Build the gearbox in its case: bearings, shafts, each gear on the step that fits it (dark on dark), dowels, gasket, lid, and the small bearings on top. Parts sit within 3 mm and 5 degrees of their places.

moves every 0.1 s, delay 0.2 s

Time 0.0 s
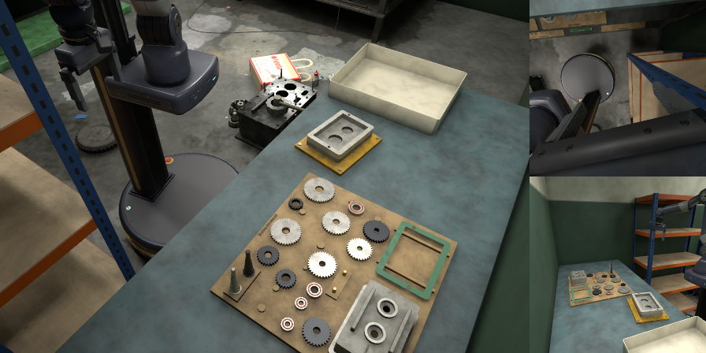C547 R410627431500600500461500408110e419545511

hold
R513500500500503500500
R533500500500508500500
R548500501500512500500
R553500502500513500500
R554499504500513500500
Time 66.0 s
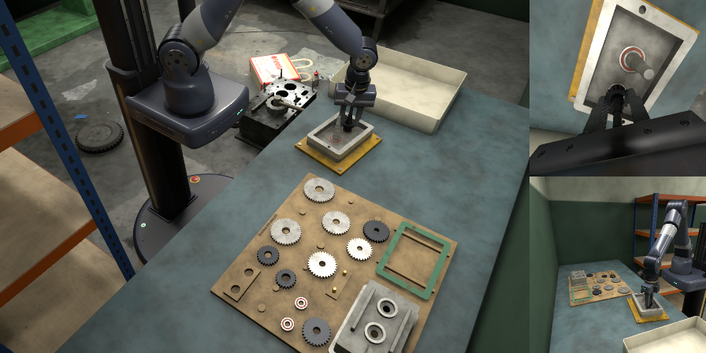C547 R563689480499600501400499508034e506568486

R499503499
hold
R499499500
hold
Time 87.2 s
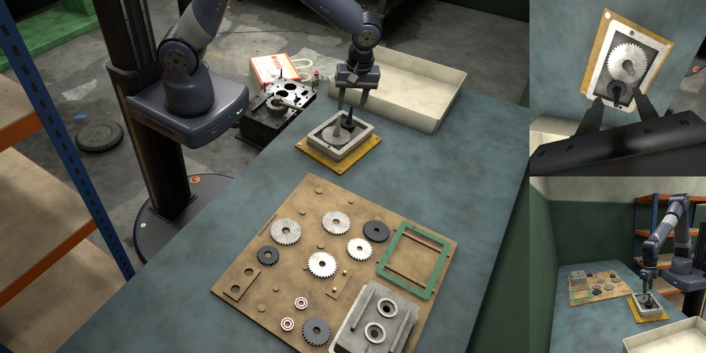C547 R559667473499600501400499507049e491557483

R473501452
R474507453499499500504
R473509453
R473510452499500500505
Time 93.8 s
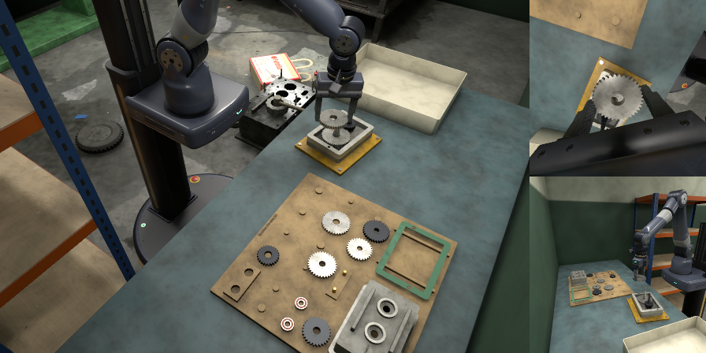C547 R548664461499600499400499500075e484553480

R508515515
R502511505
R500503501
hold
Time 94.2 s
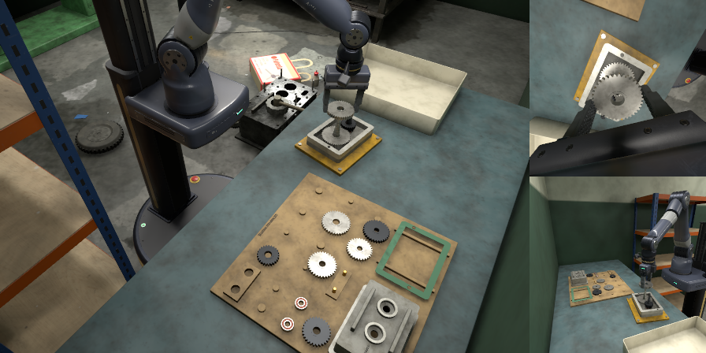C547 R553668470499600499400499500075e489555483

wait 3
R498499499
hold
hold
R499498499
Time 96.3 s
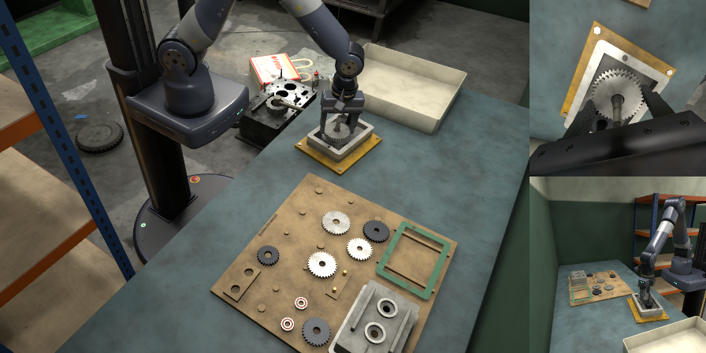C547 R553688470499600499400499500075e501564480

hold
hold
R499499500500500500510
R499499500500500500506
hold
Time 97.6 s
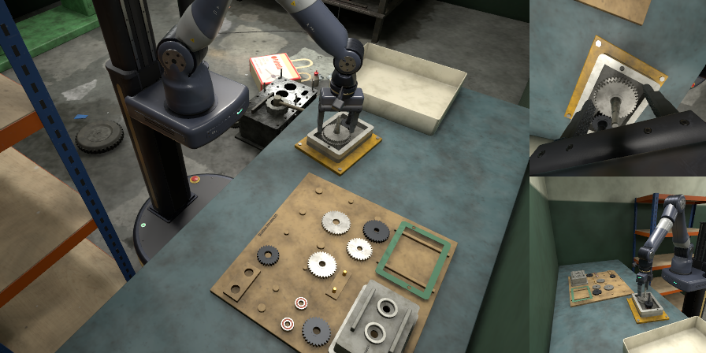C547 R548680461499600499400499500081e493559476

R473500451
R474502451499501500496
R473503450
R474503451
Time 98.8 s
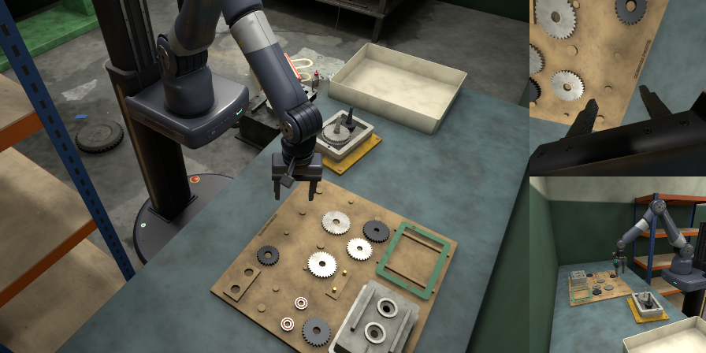C547 R517682400500600501400500503070e480564447

R475511454
R479515462499501501497
R486519475
R493516488
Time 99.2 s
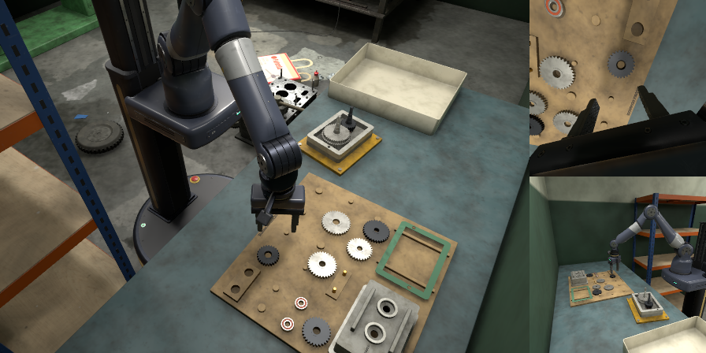C547 R506686379500600501400500503066e475571434

R497507496
R499501500
R500499501
hold
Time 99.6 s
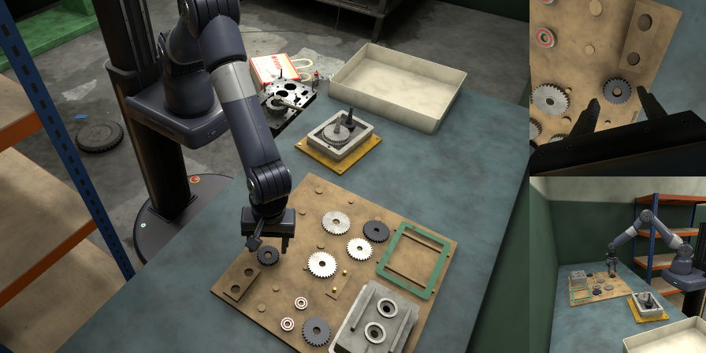C547 R502692372499600501400499504063e475577428

hold
R500499501
R500499502
R500499502
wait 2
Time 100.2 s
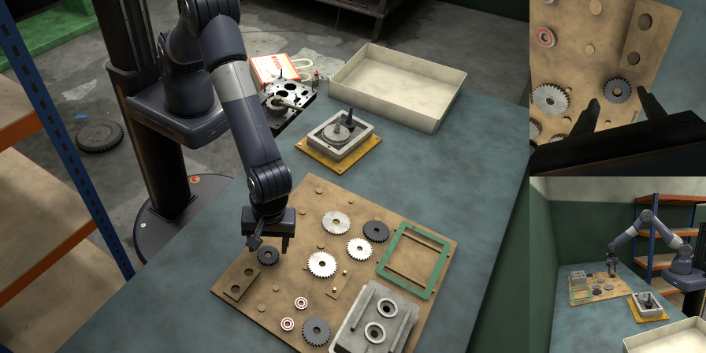C547 R502692372499600501400499504063e475577428

R500507501
R500515501
R500517500
R500515500
R499508501
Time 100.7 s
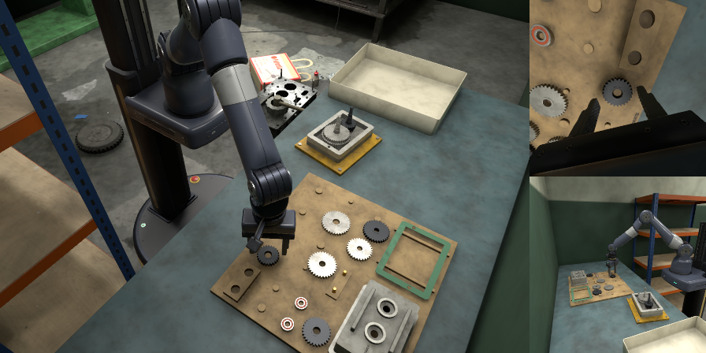C547 R503695372499600501400499504063e476579427

R499503501
hold
R500499500500500499460
R500499501500500499460
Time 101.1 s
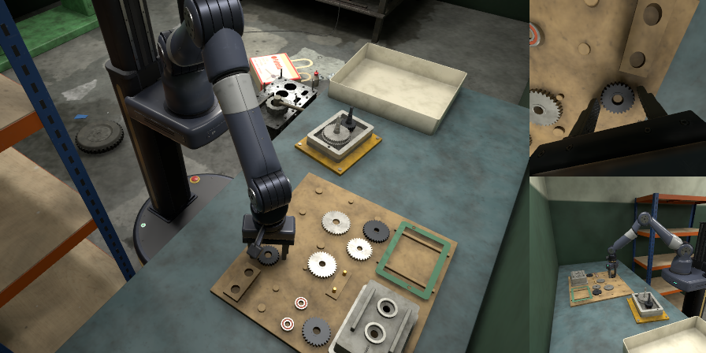C547 R503700372499600501400499504063e476581426

R499499501500500500460
R499499501500500500460
R500499500500500500490
R500499500500500500490
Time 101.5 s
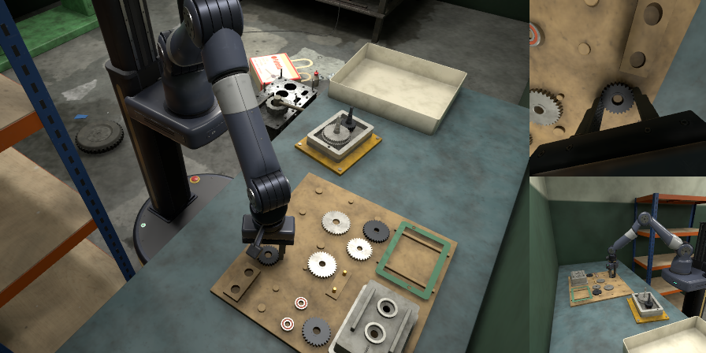C547 R503700372500600501400500504049e476581426

R500499501500500500490
R499499501
hold
hold
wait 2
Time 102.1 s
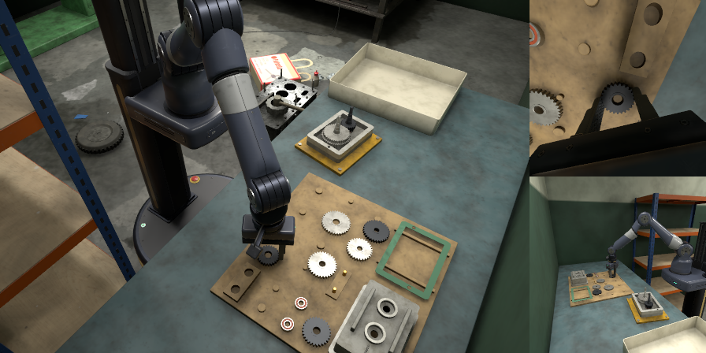C547 R503700372500600501400500504049e476581426

R501487502
R503474506
R509465517
R515464529
R520470538500501500500
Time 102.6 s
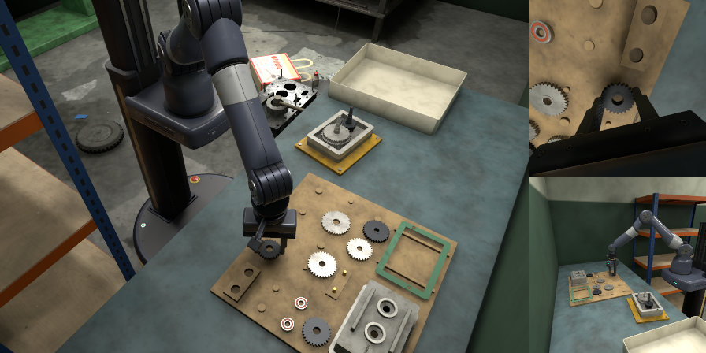C547 R505691375500600501400500504049e476575431

R523477543
R525483544
R525486545
R525488546
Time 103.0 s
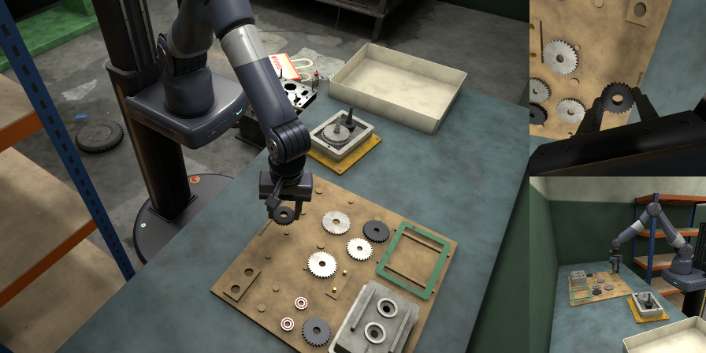C547 R514680393500600500400500505049e478565444

R525488546
R526488546500501500500
R526488546
R526488546
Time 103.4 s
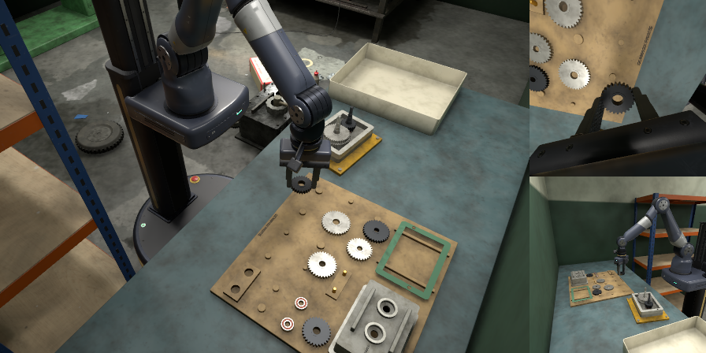C547 R525676413500600500400500506049e481559456

R525489546
R525489546
R525489546
R525488546501501500500
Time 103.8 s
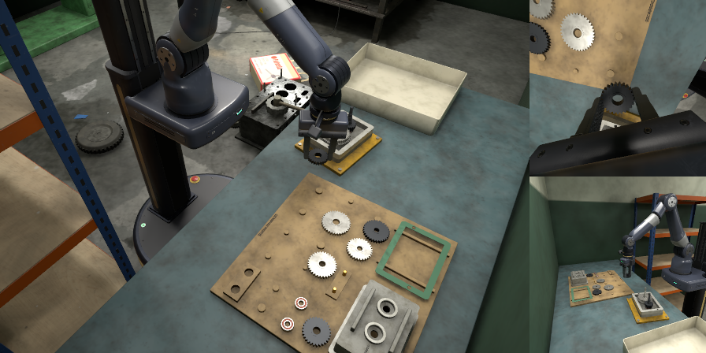C547 R535672430499600500400499506049e483557464

R525488545
R525489545
R526489546
R525490545
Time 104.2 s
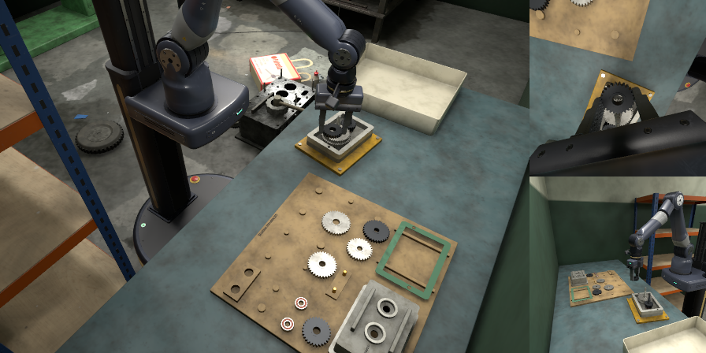C547 R548666452499600500400499507049e486555476

R526492545
R525497545500501500500
R523502542
R516510529
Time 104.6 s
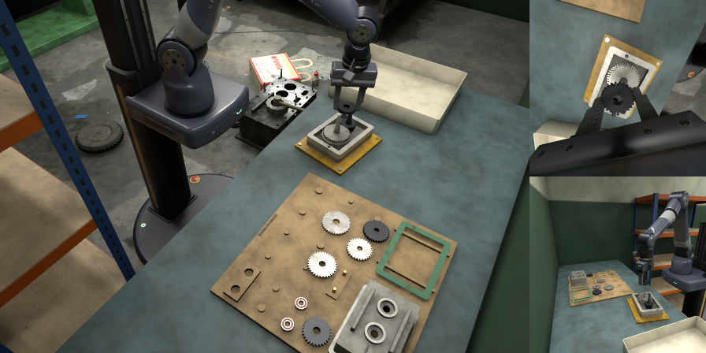C547 R557664470499600500400499507049e489556482

R508516514
R502511505
R499503501
R498499499
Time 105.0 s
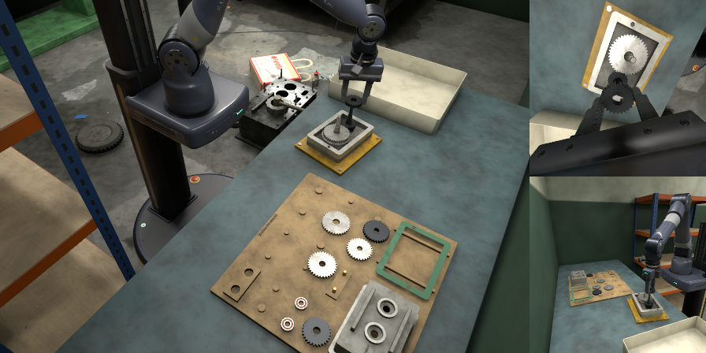C547 R564669481499600500400499508049e496560487

hold
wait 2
R498499499
R498499498
hold
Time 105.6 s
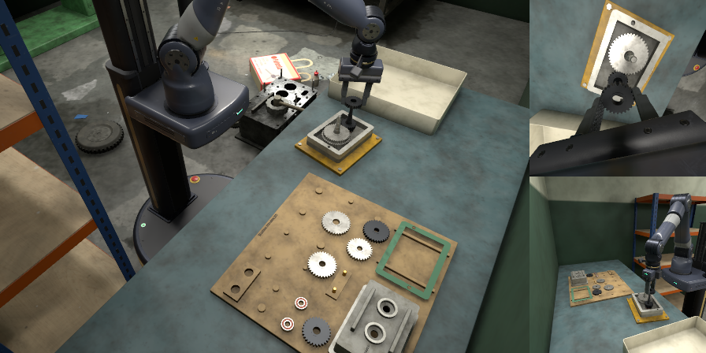C547 R564669481499600500400499508049e496560487

hold
hold
R499507500500500499500
R499516500
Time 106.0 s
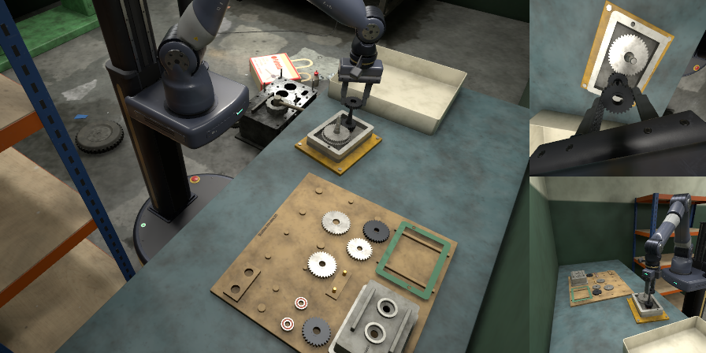C547 R563669480499600500400499508049e496560487

R499521500
R499521500
R499520500
R499518500
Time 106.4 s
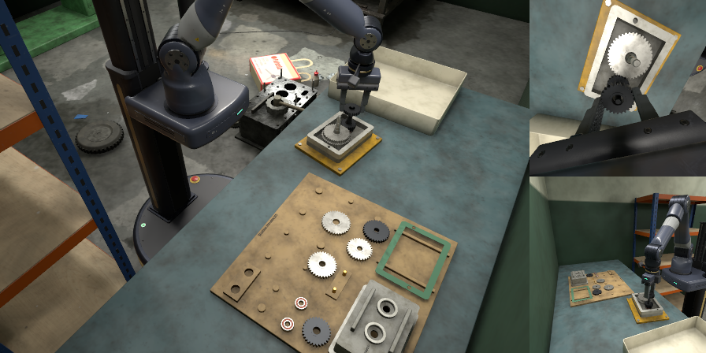C547 R563677480500600500400500508049e500563486

R499513500
R498508500
R499506499
R499506499
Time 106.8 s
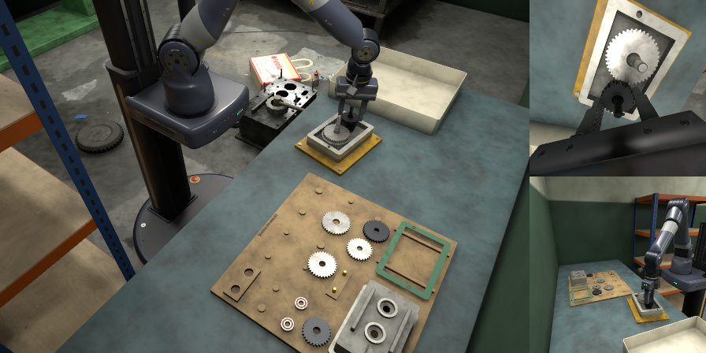C547 R563683480500600500400500508049e503565486

hold
R499500500
hold
hold
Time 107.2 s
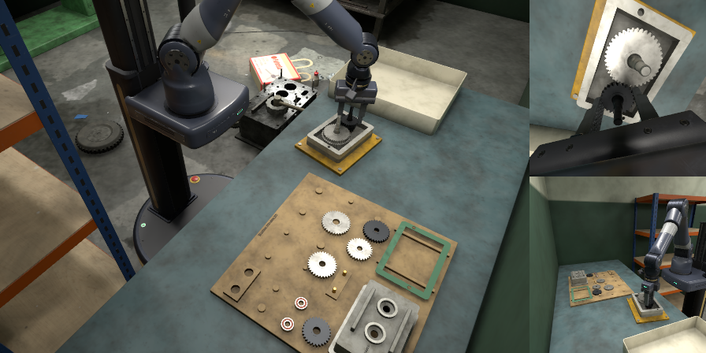C547 R563686480500600500400500508049e505567486

R499499500500500500510
R499499500500500500506
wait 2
R498492499
R498480499
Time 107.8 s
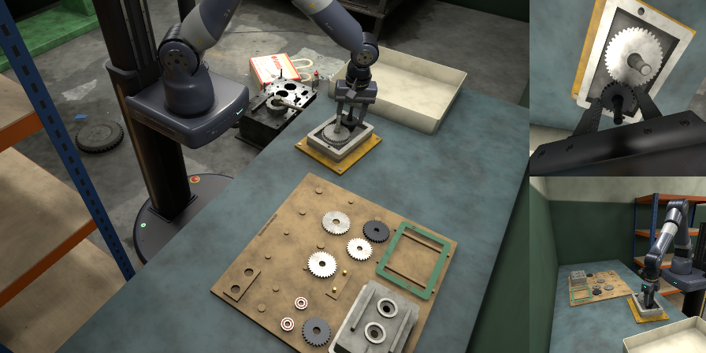C547 R564686480500600500400500508055e505567486

R497468494
R496459485
R493460472501499500503
R490471459
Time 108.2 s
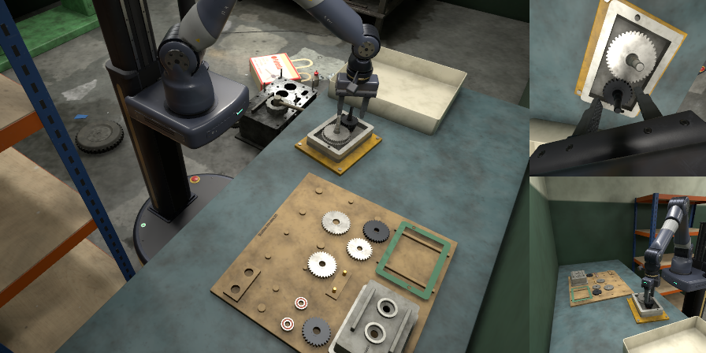C547 R563678479500600500400500508055e501563486

R488485449500500500504
R487497446
R487505446500499500504
R487509447
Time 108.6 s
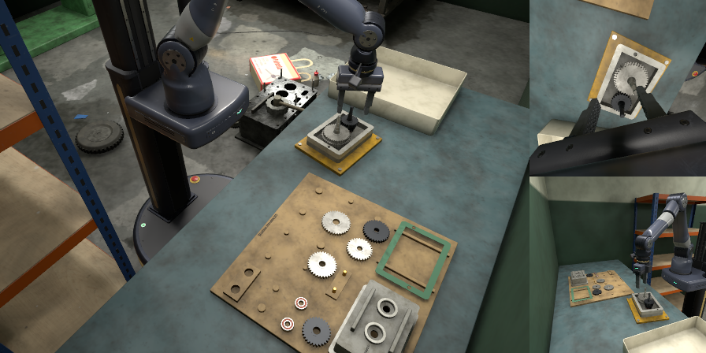C547 R559666460500600501400500507062e492558477

R487511446499499500504
R487511446
R487512447499500500504
R487512446
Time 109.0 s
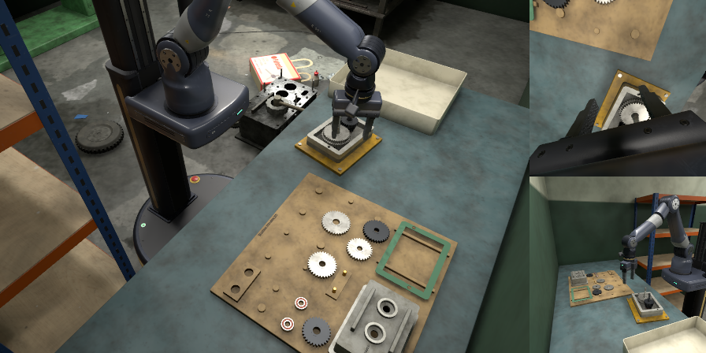C547 R555669440500600501400500506070e493561469

R487513447500499500503
R487516448
R488522450499500500504
R489528454499500500500
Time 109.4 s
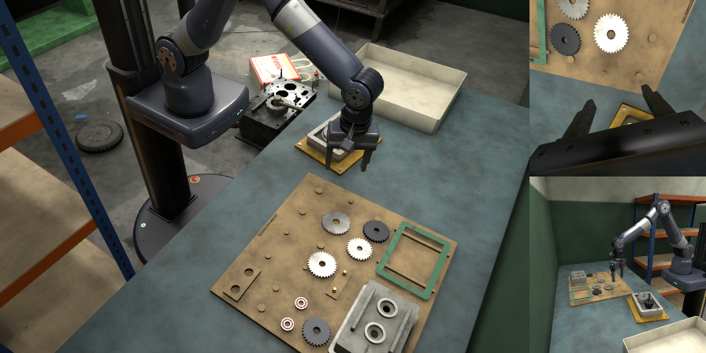C547 R550675417500600501400500505077e494567456

R492530465
R495530479
R497522492
R498510498
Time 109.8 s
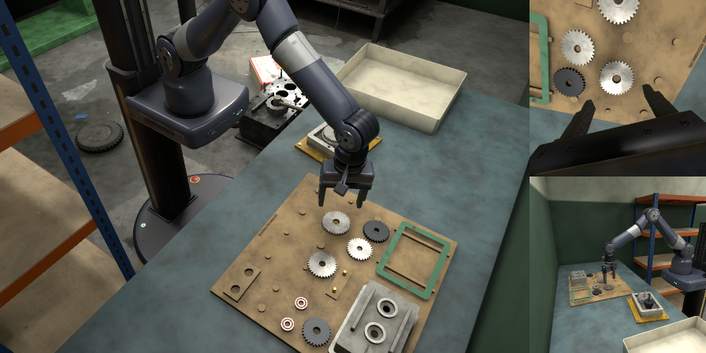C547 R546686398500600501400500505081e496577444

R499501501500499500503
R500499501
hold
hold
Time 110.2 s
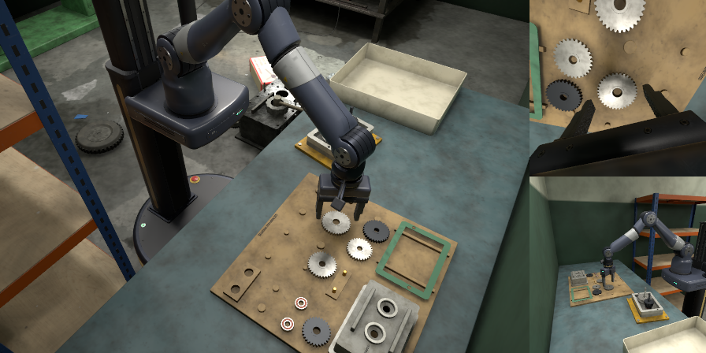C547 R545692396500600501400500504084e497581441

hold
hold
hold
R499499502
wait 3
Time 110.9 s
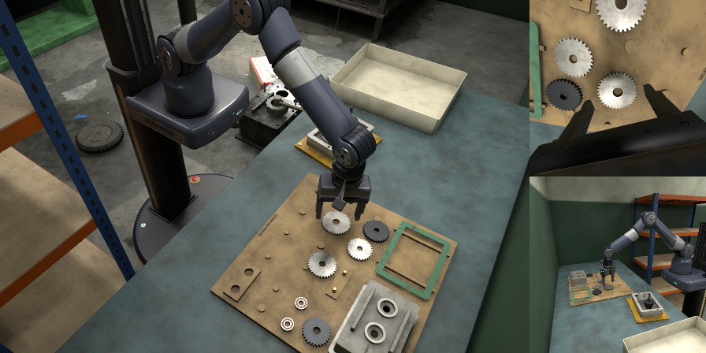C547 R545692396500600501400500504084e497581441

R500507500
R500514500
R499517500
R499514500
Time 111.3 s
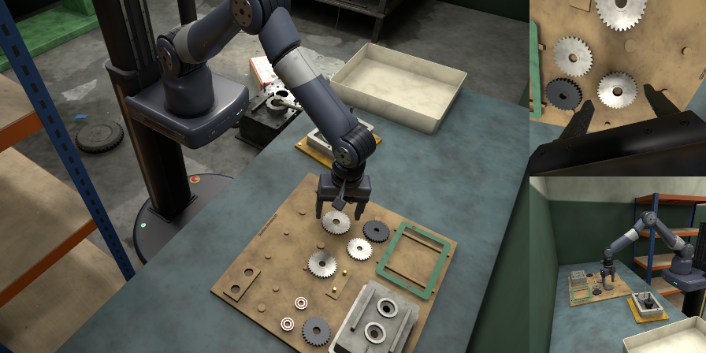C547 R545693396500600501400500504084e498581441

R499508501
hold
hold
R499500500499500500460
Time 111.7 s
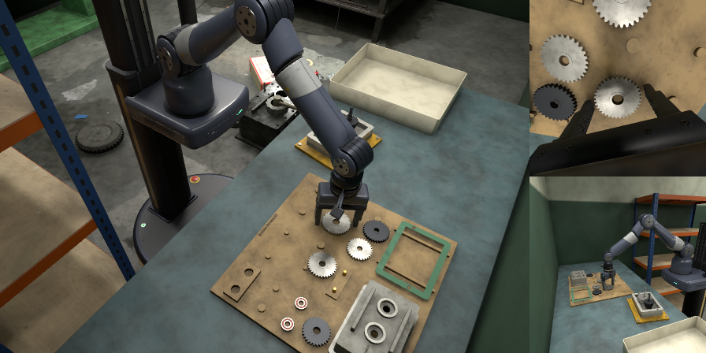C547 R545699396500600501400500504084e499585439

R499500500499500500460
R499499500500500500460
R499499500500500500460
R499499500500500500490
